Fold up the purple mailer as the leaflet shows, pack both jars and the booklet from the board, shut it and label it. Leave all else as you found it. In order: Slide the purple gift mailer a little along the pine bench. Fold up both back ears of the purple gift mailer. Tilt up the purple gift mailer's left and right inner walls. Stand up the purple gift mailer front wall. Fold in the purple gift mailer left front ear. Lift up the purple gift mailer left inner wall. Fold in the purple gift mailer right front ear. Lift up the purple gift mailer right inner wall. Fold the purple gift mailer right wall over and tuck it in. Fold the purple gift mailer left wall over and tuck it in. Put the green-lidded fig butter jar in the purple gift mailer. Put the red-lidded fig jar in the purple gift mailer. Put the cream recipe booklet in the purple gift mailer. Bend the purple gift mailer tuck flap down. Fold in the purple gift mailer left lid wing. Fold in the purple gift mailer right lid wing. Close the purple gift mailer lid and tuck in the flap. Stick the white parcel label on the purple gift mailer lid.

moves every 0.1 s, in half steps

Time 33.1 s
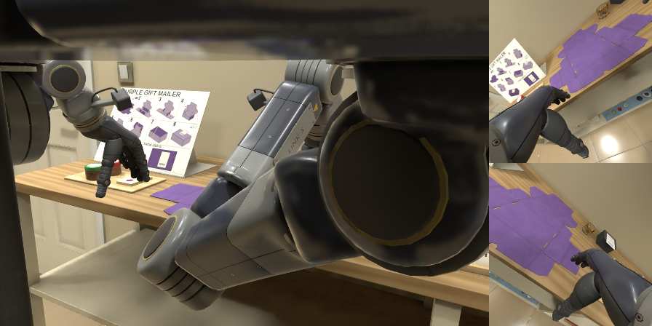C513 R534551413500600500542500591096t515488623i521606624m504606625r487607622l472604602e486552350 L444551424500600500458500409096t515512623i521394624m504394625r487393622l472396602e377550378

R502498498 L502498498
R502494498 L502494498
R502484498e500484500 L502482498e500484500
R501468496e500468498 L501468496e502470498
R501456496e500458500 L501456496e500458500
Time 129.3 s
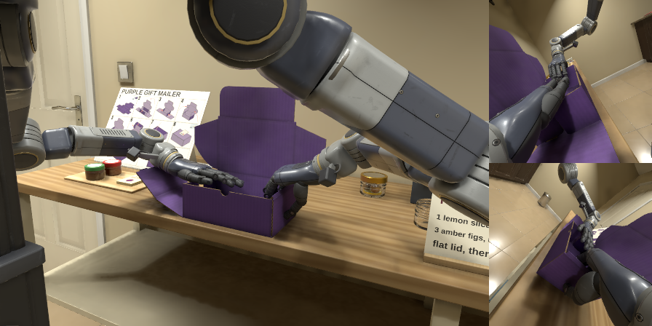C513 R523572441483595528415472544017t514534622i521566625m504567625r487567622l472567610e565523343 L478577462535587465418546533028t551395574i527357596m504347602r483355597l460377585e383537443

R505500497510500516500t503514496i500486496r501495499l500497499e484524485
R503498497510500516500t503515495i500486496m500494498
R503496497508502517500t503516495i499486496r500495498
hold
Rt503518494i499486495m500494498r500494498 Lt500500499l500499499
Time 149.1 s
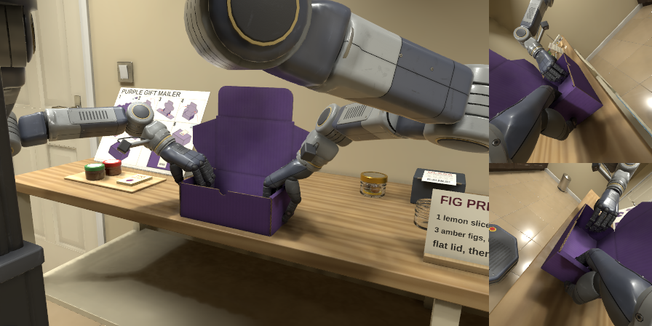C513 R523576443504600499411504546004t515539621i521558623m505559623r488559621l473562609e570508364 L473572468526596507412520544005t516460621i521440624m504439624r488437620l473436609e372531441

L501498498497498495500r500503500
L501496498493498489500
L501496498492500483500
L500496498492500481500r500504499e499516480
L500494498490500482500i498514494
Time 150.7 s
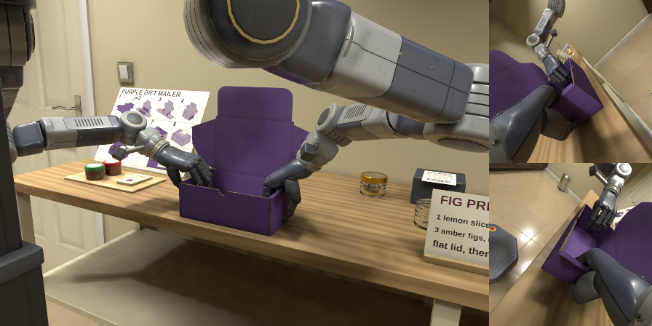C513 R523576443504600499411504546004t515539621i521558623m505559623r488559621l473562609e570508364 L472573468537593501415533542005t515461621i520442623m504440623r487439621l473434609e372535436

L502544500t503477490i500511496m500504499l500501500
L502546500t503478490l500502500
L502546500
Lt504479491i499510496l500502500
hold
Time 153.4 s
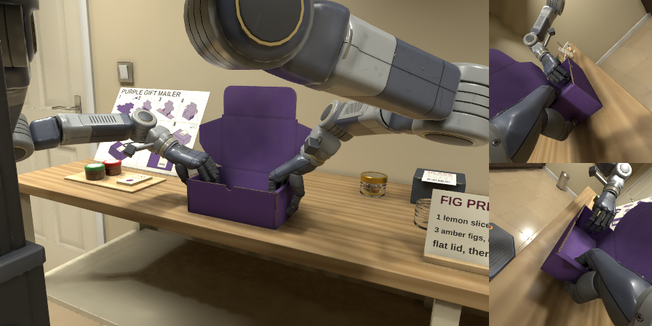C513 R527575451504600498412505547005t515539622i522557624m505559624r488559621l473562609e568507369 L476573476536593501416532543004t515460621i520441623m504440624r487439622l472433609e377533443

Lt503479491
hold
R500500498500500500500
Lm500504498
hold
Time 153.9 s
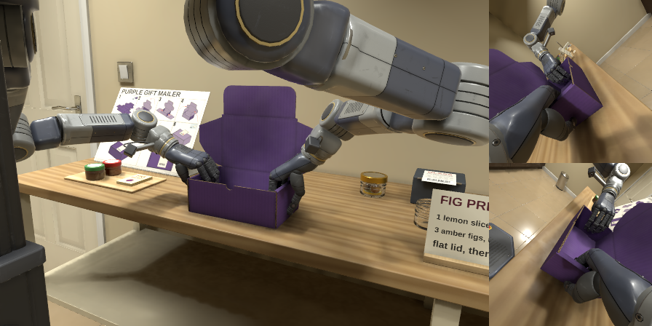C513 R527574451504600498412504547004t515539622i522558625m505559624r488559621l473561609e568507369 L476573476536593501416533543004t514460621i520441623m504440624r487439622l472433609e377533443

hold
R497504497t502520491i499489495l500499500 Lt503482493i500509497m500503498r501504499
Rt501508497i499495498m500498499r500499500 Lt501492497i500504499m500501499r500502500l500501500
Rt500499500i500501500m500501500r500501500l500501500 Lt500501500i500499500m500499500r500499500l500499500
Rt500498500i500502500m500502500r500502500l500503500 Lt500502500i500498500m500498500r500498500l500498500
Rt500498500i500503500m500503500r500503500l500504500 Lt500502500i500497500m500497500r500497500l500496500
Rt500498500i500503500m500503500r500504500l500504500 Lt500503500i500496500m500496500r500496500l500496500
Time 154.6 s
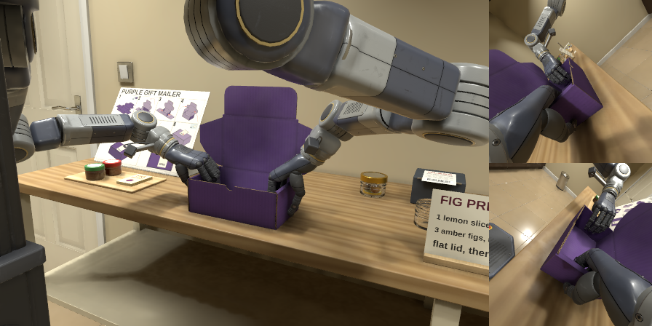C513 R526574451504600498412505547011t515535622i521561624m505562624r487562621l473563609e568507369 L476573476537593500416533543011t514464621i520438624m504437624r487436622l472430609e377534443

Rm500501500 L500502498500500498500t501509502i500492501m500494501r500493500l500495500
Rr500501500 Lt501512503i500490501m500494501l500497500
Rt500498500i500501500m500501500r500501500l500502500 Li500492501l500499500
Rt500496501i500502501m500502501r500501500 Li500498501l500501500
Rt500493502i500505501m500504501r500504500l499504500 L500498498t500504500i500500501m500497500r500497499l500499500
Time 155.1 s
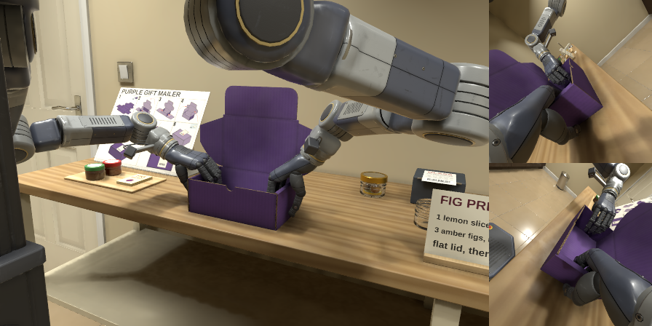C513 R526574451504600498412505547017t514532623i522564625m505564624r487565621l473567609e568507369 L476573476538593500416534543032t515476624i520428625m504430625r487429622l472427609e377534442

R499494496t500490502i500508501m500508501r500507500l499507500 L498478499t500505500i500498500m500495500r500496499l500496500
R499486496t501496501i500503500m499503501r500503500l500503500 L498450499t500503500i501499500m500498500r500498500l500498500
R501476496t501492500i500507500m499507500r500507500l500507500 L498434499t500508500i501493500m500493500r500493500l500493500
R499464496t500498500i499501500m500501500r500501500l500501500 L499430494t500502500i500498500m500498500r500498500l500498500e490470521
R500456498t500492500i499508500m500508500r500507500l500507500 L496422491t500509500i500491500m500491500r500491500l500491500e487466522
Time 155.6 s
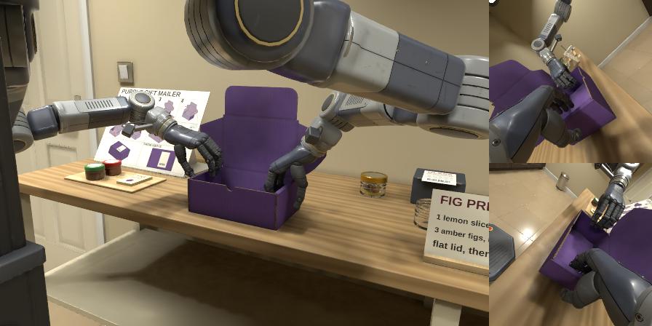C513 R526568450504600498412505547035t515522624i521572626m504571625r487572621l473574609e569505369 L476558476538593500416534543044t515483624i521423626m504423625r487423621l472421609e375529445

R500456498t500498500i500502500m500502500r500501500l500501500 L493418487t500502500i500498500m500498500r500498500l500498500e484466518
R499452494t500491500i500508500m500509500r500508500l500507500 L487436489499488502500t500509500i500492500m500492500r500492500l501495500
R496446493t500498500i500501500m500501500r500502500l500501500e508468498 L482460492495474505500t501502500i500499500m500498500r500498500l500499500
R499444488t500491500i500509500m500508500r500509500l500509500 L480478492493468506500t501506500i500495500m500494500r500494500l500494500
R501446485500504500500t500498500i500502500m500501500r500502500l500502500 L478488493493466506500t500502500i500498500m500498500r500498500l500497500
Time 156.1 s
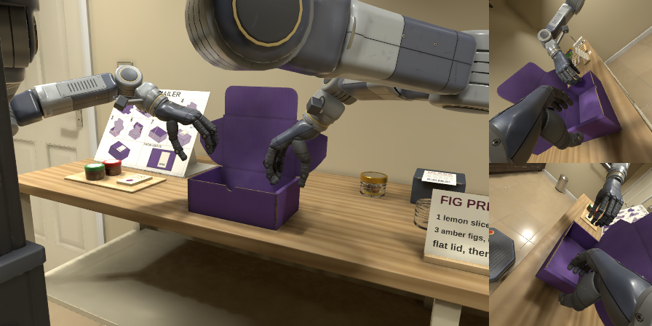C513 R526554449504600498412505547053t515513624i521581626m504581625r487582621l473584609e572497367 L472546474534594504409532525061t515491624i521416626m504415625r487414622l472411609e367523445

R506454480500508502500t500493500i500507500m500507500r500507500l500507500 L478492493494466508500t500504500i500496500m500497500r500497500l500497500
R514466474502514501500t500498500i500501500m500502500r500501500l500501500 L478490495494466508500t500502500
R520476471503518503500t500495500i500505500m500505500r500505500l500502500 L478490495494466508500t500502500m500498500r500498500l500498499e473480488
R523482468503520503500t500498500i500502500m500502500r500502500l500502500 L478490495493466506500t500502500i500498500m500498500r500498500l500498499e473478488
R525484465503522503500t500497500i500503500m500503500r500503500l500504499 L478490493493466506500
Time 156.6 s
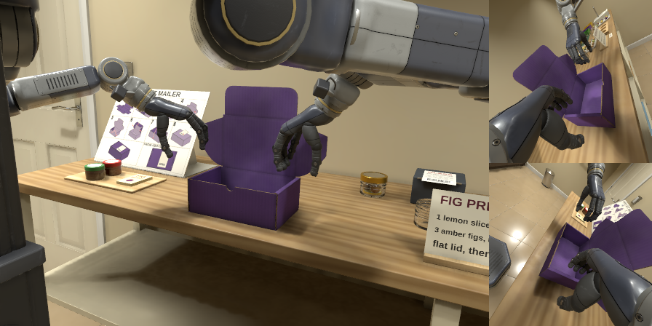C513 R531546441502600500421502561063t515508624i521586626m504586625r487586621l472589609e575494356 L465543473526596507404526492067t515494624i521412626m504412625r487412622l473410609e359520440

R525486465503522503500t500497500i500502500m500503500r500503500l500503499e507492441 L478490495494466508500m500498500
R525486465503522503500e504492439 L478490495494466508500t500501500l500499500
R525486467505522503500t500498500i500502500m500502500e500496440 L478492495494466508500t500501500i500499500r500499500l500499500
R525486467505522505500e497496443 L478492495494466508500
R527486465503522505500t500498500i500502500m500502500r500501500l499503499 L478492495494468508500t500501500i500499500m500499500r500498500
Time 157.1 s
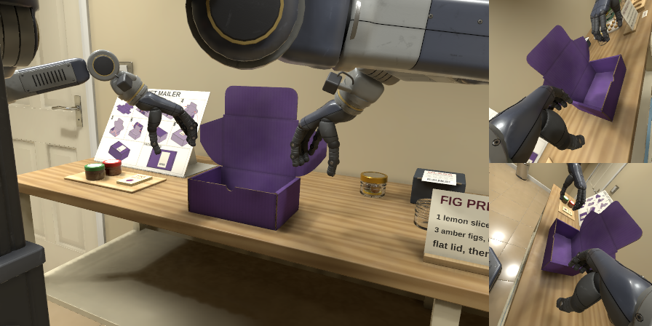C513 R538543433498600504435496576069t515505625i521589626m504589625r487589621l473589609e575492339 L459541472516598508410518460070t515495624i521411626m504411625r487410622l472408608e355516438

R527486465503522503500m500501500 L478490495494466508500t500501500
R525486465503522503500t500498500i500502500m500502500r500502500l500503499 L478490495494466508500t500502500i500499500m500499500l500499500
R525486465503522503500m500501500 L478490495494466508500
R523486466503522503500 L479490497496466507500t500501500
R515490476502514501500 L485494497497478505500
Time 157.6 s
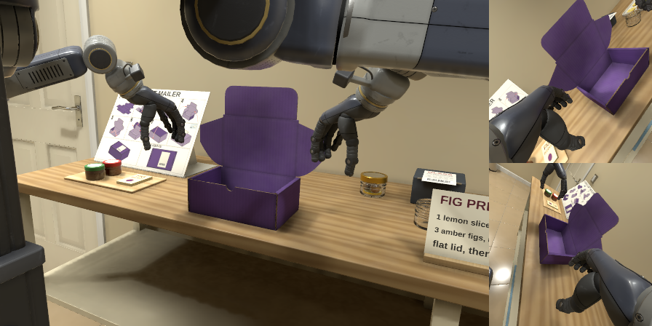C513 R545539424496600507453492588073t515503625i521591626m504591625r487591621l473592608e572492323 L453539471507600507426510433072t515497624i521410626m504410625r487409622l473409608e355514440

L493496497
hold
R498500500500500500500 L498500500500500500500
L498500500500498500500
L478504513498488500500e492496494
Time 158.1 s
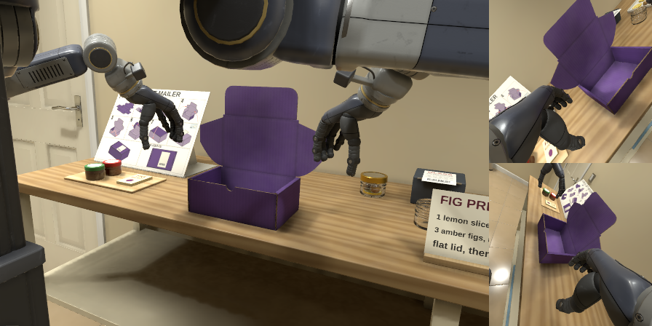C513 R545539424496600508453491588073t515503625i521591626m504591625r487591621l473592608e571492321 L452539472506600506428509431072t515497624i521410626m504410625r487409622l473409608e355514440

L456506531498474500500e483498481
L443508544498464500500e482504475
L441508547498462500500i500499500m500499500e487506478
L441510547498462500500e490506482
L443508546498462500500e492506485
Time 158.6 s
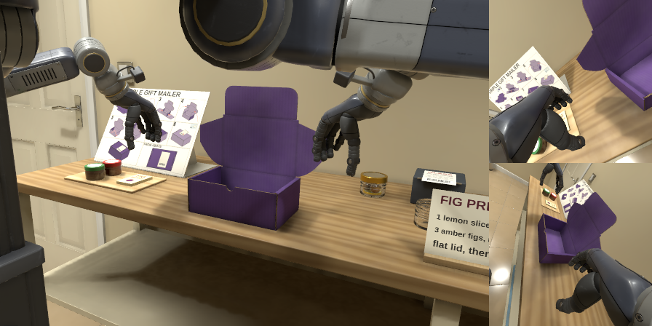C513 R545539423496600508453491588073t515503625i521591626m504591625r487591621l473592608e571492321 L437541484504600505455507411073t515497624i521409626m504409625r487409622l473409608e351514434

L445508544498464500500e495504489
L443508544498464500500e496502491
L441508547498462500500e499502496
L441508547498462500500t500501500r501499500l500498499e500502500
L443508544498464500500e503500503
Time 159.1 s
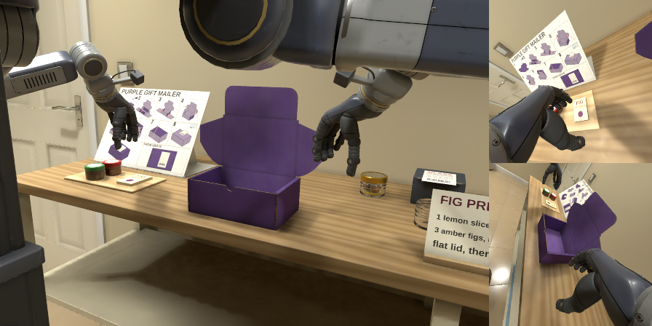C513 R545539423496600508453491588073t515503625i521591626m504591625r487591621l473592608e571492321 L421544497502600504489504401074t515498624i521409626m504409625r488409622l473409609e350515432

L443508544498464500500r500499500e506500507
L443508546498462500500e507498511
L443508546498462500500l499497499e507496513
L443508546499464502500e508496515
L445508544499464502500e510496518
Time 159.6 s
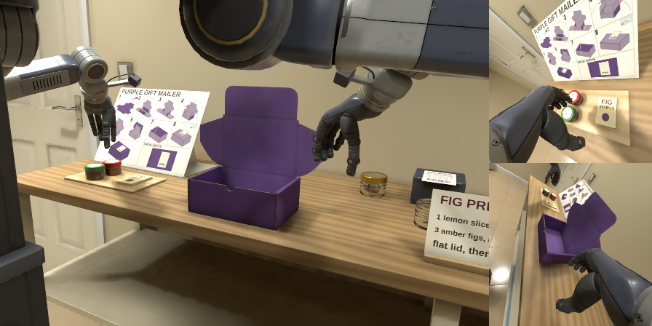C513 R545539423496600508453491588073t515503625i521591626m504591625r487591621l473592608e571492321 L407546509501600502521502402074t515498624i521409626m504409625r487408622l473408608e351515434

L443508544498464500500e511494520
L443508544498464500500e513494522
L443506546498462500500e516492525
L445506544498464500500e517490527
L464504529500476502500
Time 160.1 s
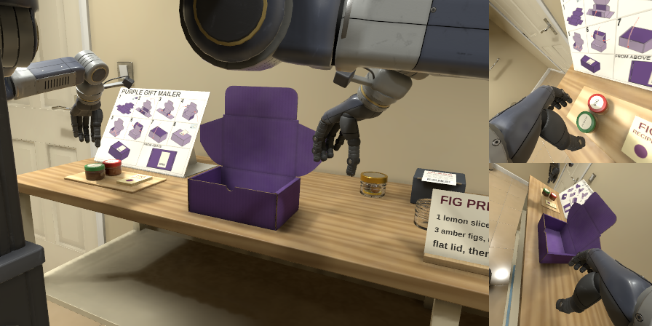C513 R545539424496600508453491588073t515503625i521591626m504591625r487591621l473592608e571492321 L390549523501600499556499417074t515498624i521409626m504409625r487408622l473408608e355513440

L486500509
L498498499
hold
hold
hold
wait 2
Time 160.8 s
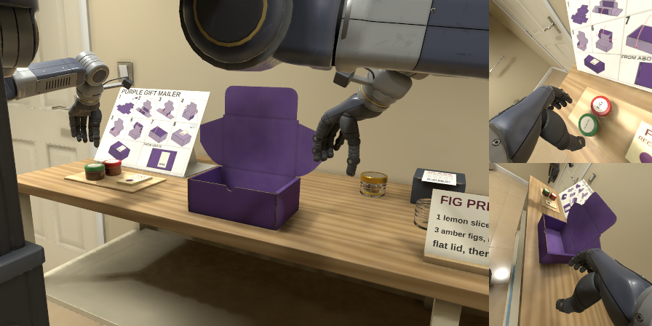C513 R545539424496600508453491588073t515503625i521591626m504591625r487591621l473592608e571493321 L389549524500600500557500418074t515498624i521409626m504409625r487408622l473408608e355513441

L501498496
hold
hold
hold
L501536498
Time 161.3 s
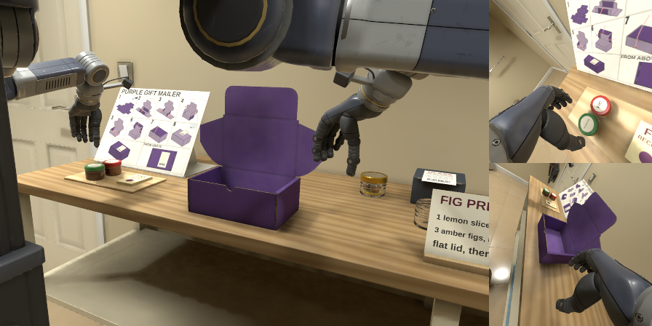C513 R545539423496600508453491588073t515503625i521591626m504591625r487591621l473592608e571493321 L389550523500600500557500418074t515498624i521409626m504409625r487408622l473408608e355513441

L504570499i500498500r500501500l499500500
L502578500t500495500i500501500m500501500e512532489
L501568498t500497500m500503500r500503500l500502501e508524490
L499556496t500497500i500503500r500503500e508522492
L499544496t500499500i500499500m501500500e509518494
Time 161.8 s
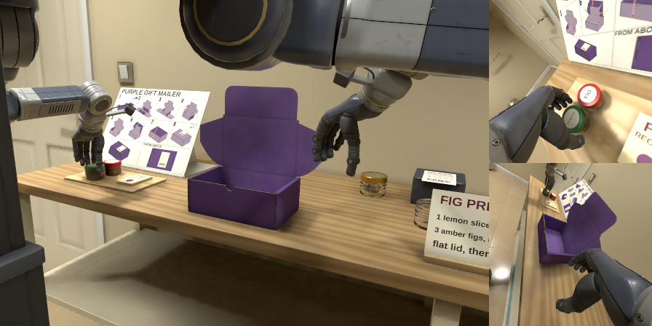C513 R545539424496600508453491588073t515503625i521591626m504591625r487591621l473592608e571492321 L390569523500600500557500418069t515495624i521410626m504411625r487411622l473410609e358521438

L500522498t500492500i500502500m500501500
Lt500499500m500501500
Lt500496500m500502500
L500498498t500501500i500502500m500503500r500503500l500502500
Lt500498500i499500500m500501500
Lt500492500i500503500m500502500r500504500l500503500
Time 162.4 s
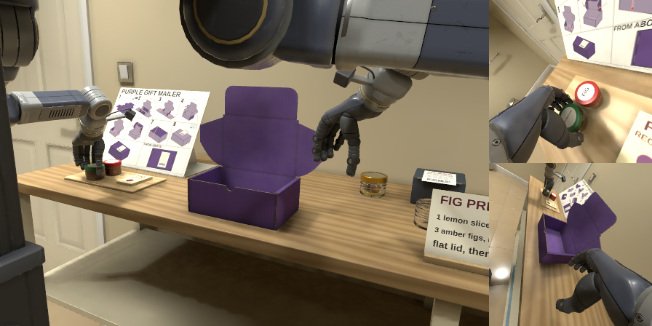C513 R545539423496600508453491588073t515503625i521591626m504591625r487591621l473592608e571492321 L390571523500600500557500418062t515490624i521413626m504414625r487414622l473412609e358522437

Lt500499500m500503500
Li500503500
Li500503500
Lt500499500m500503500r500503500l500503500
Lt500498500i500500499m500501500
Lt500490499i500503499m500503499r500502500
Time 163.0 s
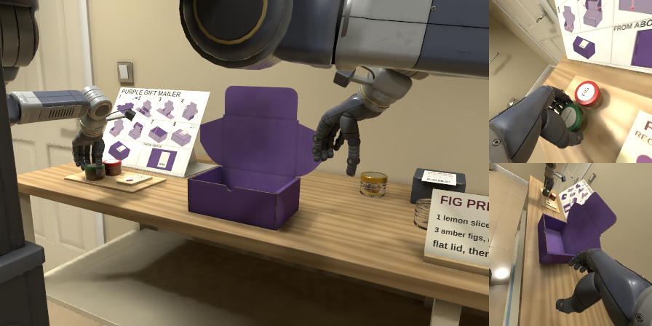C513 R545539423496600508453491588073t515503625i521591626m504591625r487591621l473592608e571492321 L390571523500600500557500418055t515488624i521417625m504418625r487418622l473417609e358522437

Lt500498500i500501500m500501500
Lt500493499i500505500m500503500r500505500l499504500
Lt501487498i500508500m500505500
Lt501481497i500510499m500506499
Ll500501500
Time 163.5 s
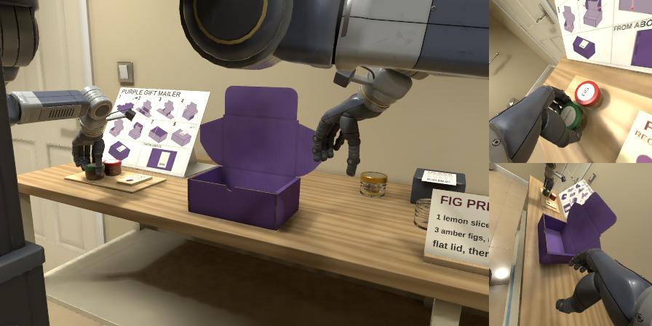C513 R545539423496600508453491588073t515503625i521591626m504591625r487591621l473592608e571492321 L390571523500600500557500418047t515481624i521420625m504420625r487423622l472421609e358522437

Lt501480496i499513498m500509498r500503500l500504500
Lr500504500
Lt501481496
Lt501482497i500512499m501508499
hold
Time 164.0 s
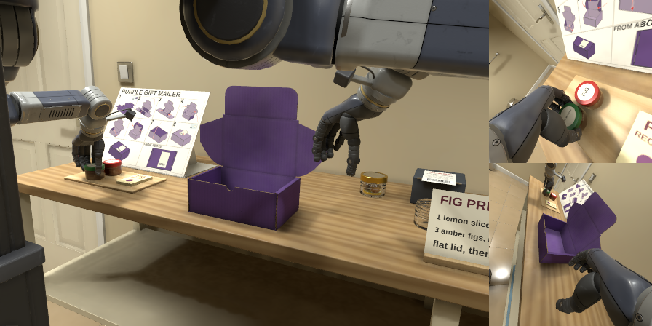C513 R545539423496600508453491588073t515503625i521591626m504591625r487591621l473592608e571492321 L390571523500600500557500418046t515482624i521421625m504421625r487427622l472425609e358522437

Lt501483497i500510499
Lt501484497i499509499m500507499
L500478500t500487498i499508499m500506499
L500442500t500488498i499507499
L500416498t500489498
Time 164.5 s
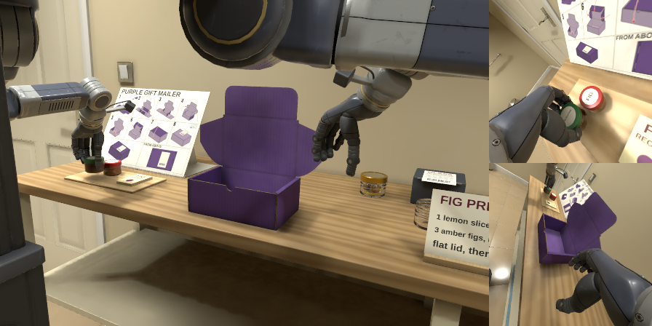C513 R545539424496600508453491588073t515503625i521591626m504591625r487591621l473592608e571492321 L390565524500600500557500418047t515482624i521421625m504420625r487427622l472425609e358520438

L501408496e488458519
L506414492m500505499e490456521
L516424488t500487498
L530440481500508500500m501506499
L547460471500522500500t500486498i500508499
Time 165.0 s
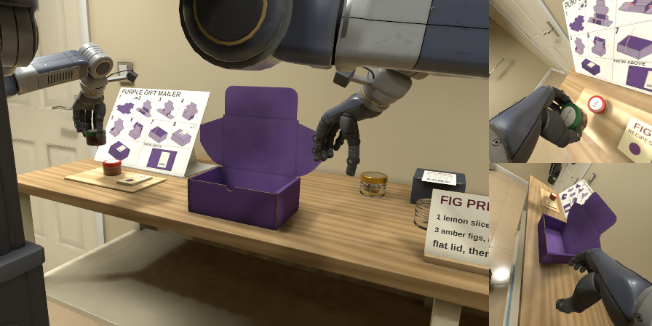C513 R545539424496600508453491588073t515503625i521591626m504591625r487591621l473592608e571492321 L395543520500600500553501415047t515483624i521421625m504421625r487427622l472425609e356511442

L562476459500534500500e495496497
L574490450500538498500e500500498
L582496446500536500500e505506503
L586500445498536500500e512508509
L586498447498538500500t501487498i499507499e513506511
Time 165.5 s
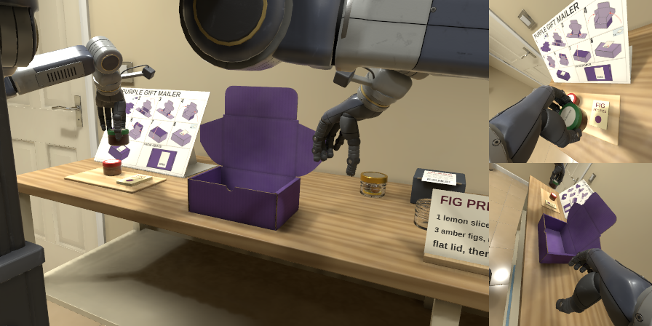C513 R545539423496600508453491588073t515503625i521591626m504591625r487591621l473592608e571492321 L417541507500600500521500402047t515483624i521421625m504421626r487427622l472425609e356512442

L584498447500538500500e515504513
L584500445500536498500e518504516
L584498445500536498500e523502521
L584498447500536500500e527500527
L584498447500538500500e531500528
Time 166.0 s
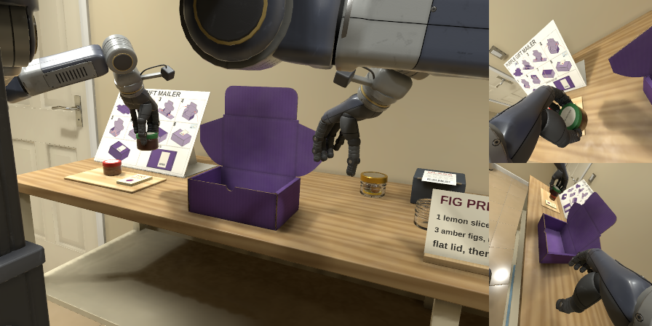C513 R545539423496600508453491588073t515503625i521591626m504591625r487591621l473592608e571492321 L440541493499600500485500401047t515483624i521421625m504421626r487427622l472425609e362512447

L584498447500538498500e535500529
L584498447500536498500e538498530
L586500447500534500500e551496535
L587502451500528500500e562498537
R500500498 L590504456500518500500e575498540
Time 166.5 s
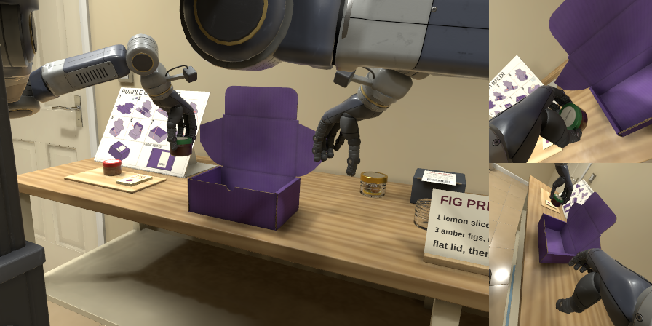C513 R545539423496600508453491588073t515503625i521591626m504591625r487591621l473592608e571492321 L465542479500600500456500410047t515483624i521421625m504421626r487427622l472425609e375512456

L593506460e592496540
L595506459e603496535
L598506461500500498500e605498527
L598508463e605498517
L596508463e605494508
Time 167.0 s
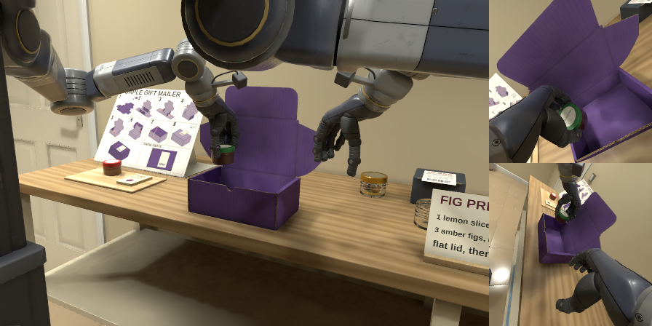C513 R546539423496600508453491588073t515503625i521591626m504591625r487591621l473592608e571492321 L492544469500600500455499411047t515483624i521421625m504421626r487427622l472425609e403511465

L596508463e605492500
L596508463e603492492
L573506471
L533500484
hold
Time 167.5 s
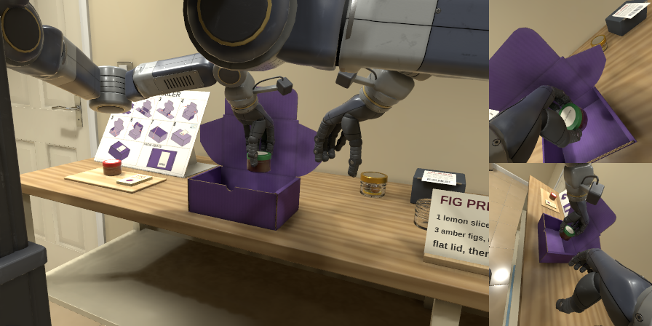C513 R546539423496600508453491588073t515503625i521591626m504591625r487591621l473592608e571492321 L511546462500600500455500411047t515483624i521421625m504421626r487427622l472425609e425509463

hold
hold
hold
hold
L496498501
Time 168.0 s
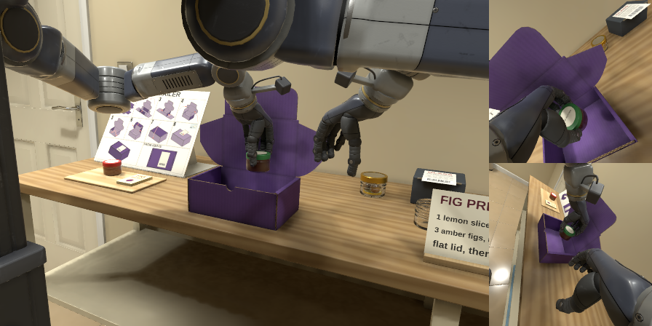C513 R546539423496600508453491588073t515503625i521591626m504591625r487591621l473592608e571492321 L510546462500600500455500411047t515483624i521421625m504421626r487427622l472425609e424509464

hold
hold
hold
hold
L498528499
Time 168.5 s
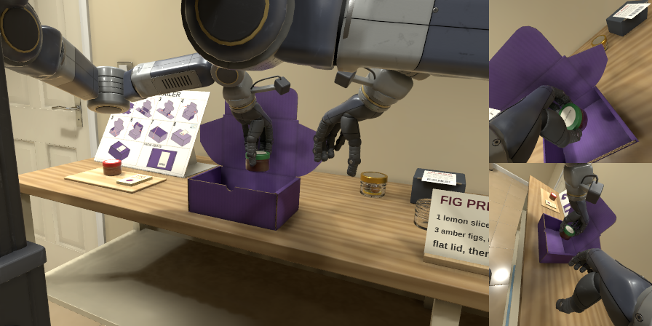C513 R546539423496600508453491588073t515503625i521591626m504591625r487591621l473592608e571492321 L510546462500600500455500411047t515483624i521421625m504421626r487427622l472425609e424509464

L498560499
L497572497e491530490
L498570499e493526489
L498568499e493530487
L497562497e495528487
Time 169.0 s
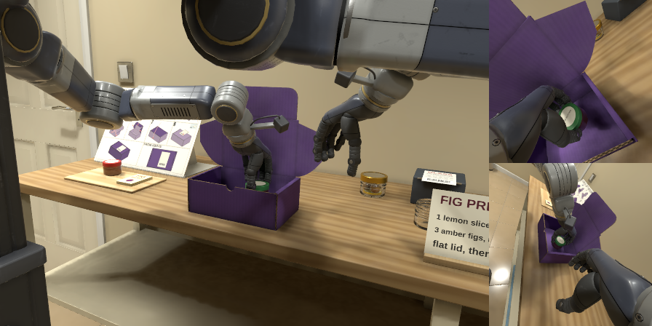C513 R546539423496600508453491588073t515503625i521591626m504591625r487591621l473592608e571492321 L510567462500600500455500411047t515483624i521421625m504421626r487427622l472425609e422518461

L498548499e498520490
L498532499t501490499i500505500m500505499
L498514499t500497500i500502500m500502500
Lt500501500i500499500m500499500r500499500l500499500
Lt500502500i500498500m500497500r500497500l500497500
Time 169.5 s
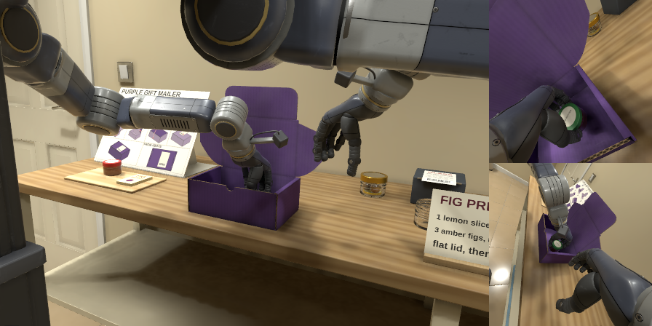C513 R545539423496600508453491588073t515503625i521591626m504591625r487591621l473592608e571492321 L510572462500600500455500411050t515484624i521420625m504420625r487427622l472424609e421521459

Lt500502500i500497500r500497500
Li500498500l500498500
L496498499t500505500i500497500m500497500r500494500l500494500
Lt500504500i500499500m500498500r500492500l500493500
Lm500499500l500494500
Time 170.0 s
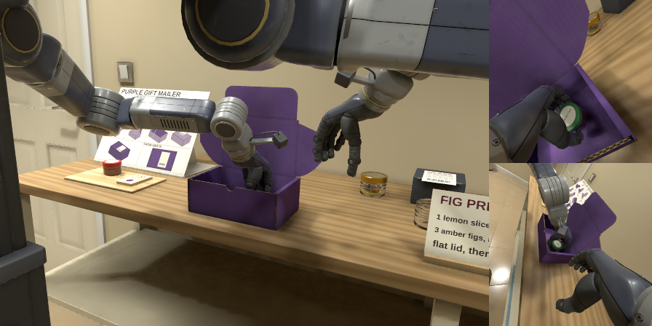C513 R546539423496600508453491588073t515503625i521591626m504591625r487591621l473592608e571492321 L510573462500600500455500411058t515489624i521417625m504416625r487418622l472416609e421521459

hold
Lt500503500i500498500m500498500r500496500l501498500
Lr500497500l500498500
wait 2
Lt500503500i500497500m500497500r500497500l500499500
hold
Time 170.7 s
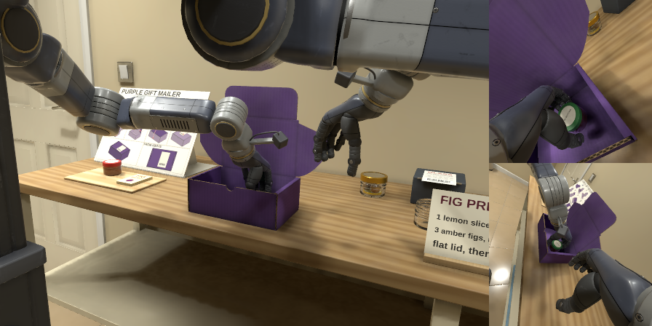C513 R546539423496600508453491588073t515503625i521591626m504591625r487591621l473592608e571492321 L510573462500600500455500411064t515493624i521414625m504414625r487413622l472411609e421521459

Lm500498500r500498500l500498500
hold
hold
hold
L498462499
L498424499e509468514
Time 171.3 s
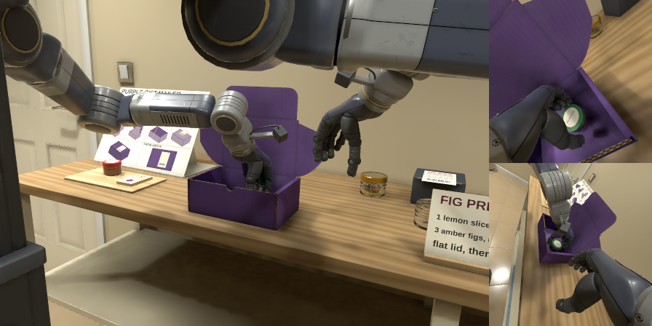C513 R546539423496600508453491588073t515503625i521591626m504591625r487591621l473592608e571492321 L510567462500600500455500411068t515495624i521412625m504412625r487411622l473411609e421520459

L498408499e512458518
L498410499e512460516
L494414499e509462514
L486422503e501464514
L464442513
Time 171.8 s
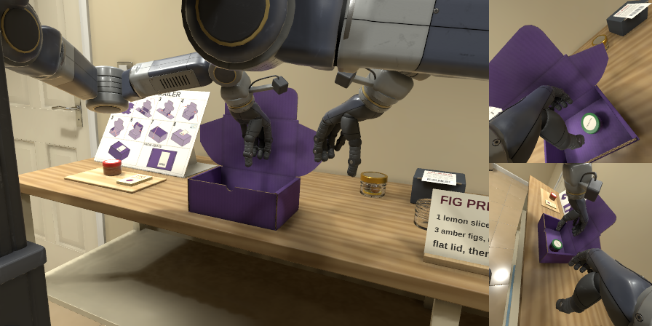C513 R546539423496600508453491588073t515503625i521591626m504591625r487591621l473592608e571493321 L508544462500600500454500411068t515495624i521412625m504412625r487411622l473411609e423509464

L438464523
L414484528
L403494533e402508502
L397498534e394506494
L397500534e394508484
